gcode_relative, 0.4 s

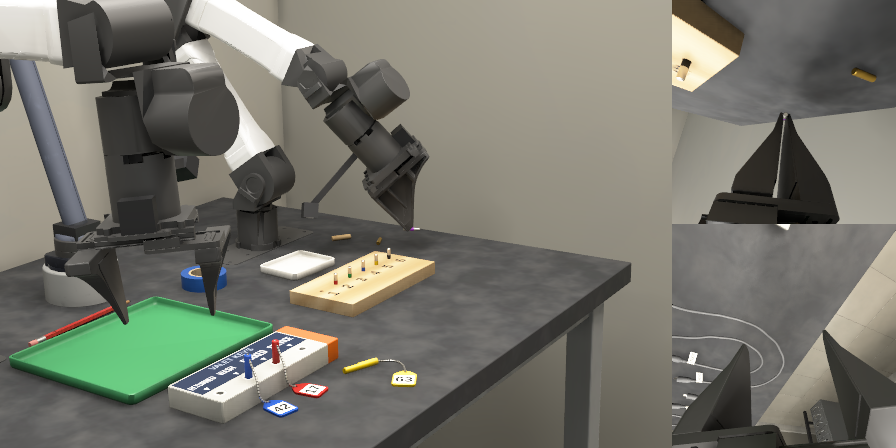R 444 -286 157, 11 -3 -99, 80 60 7, 75. L 277 376 47, 51 42 -75, -62 79 2, 4. Camera 1117 -959 495, -56 78 -27, 81 58 -3

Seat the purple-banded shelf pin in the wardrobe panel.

T2 G91 G1 X-0.1 Y-8.5 Z3.5 A6.5 B6.7 C-12.9 S0.0
